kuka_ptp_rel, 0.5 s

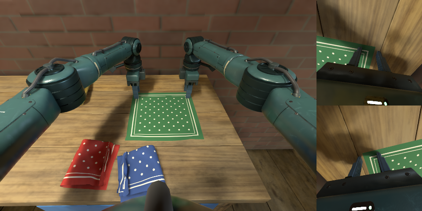R joints 88 2 -94 22 93 -88 -70, 644 -134 833, -1 -1 -100, -100 0 1, 43. L joints 87 0 -90 25 89 -87 -65, 640 100 833, 0 0 -100, 100 0 0, 43. Torso joints 292. Base. Head 0 42. Camera 112 0 1227, 74 0 -67, 0 -100 0

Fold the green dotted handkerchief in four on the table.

R: PTP_REL {A1 0.08, A2 2.91, A3 0.10, A4 5.99, A5 -0.13, A6 0.29, A7 3.14}
R: GRIP(28.7)
L: PTP_REL {A1 0.02, A2 2.16, A3 0.07, A4 4.60, A5 -0.13, A6 -0.03, A7 2.34}
L: GRIP(28.7)
